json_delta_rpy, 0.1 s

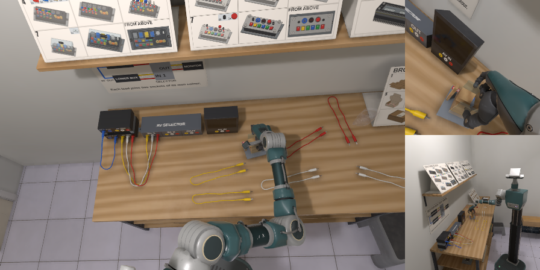R 62 -675 95, 5 6 -100, 58 -82 -2, 40, tips 15 8 117, 17 81 115, 6 45 63, -10 43 56, -22 41 51. Base. Camera -33 -163 1276, 25 -34 -91, -90 -42 -10

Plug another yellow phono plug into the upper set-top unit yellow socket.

{"arm": {"position": {"x": 0.9, "y": -21.1, "z": -0.4}, "grip": 0.26}}
